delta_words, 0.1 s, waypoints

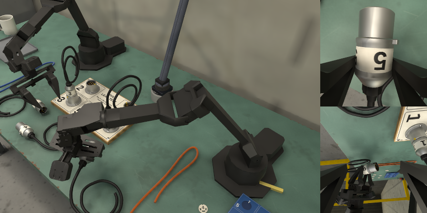R -370 612 682, 55 72 -43, 64 -3 77, 66. L -228 694 510, 3 97 24, 97 3 -24, 39. Camera 794, 0 68 73, 100 -1 0

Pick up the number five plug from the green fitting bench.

R right 0 tipaway 0 close 1 L right 12 away 10 cw 22 close 5
